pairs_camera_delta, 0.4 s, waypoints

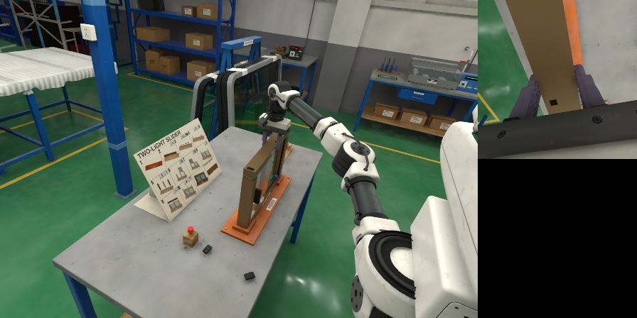R 127 -53 1068, -7 83 55, -90 -30 33, 44. Base. Camera 804, 9 -85 -53

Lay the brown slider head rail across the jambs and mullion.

position x=-2 y=+2 z=+1 rotation rx=+0.1 ry=+0.4 rz=+0.2 grip=-10 | base forward=+0 left=+0 turn_left=+0.0
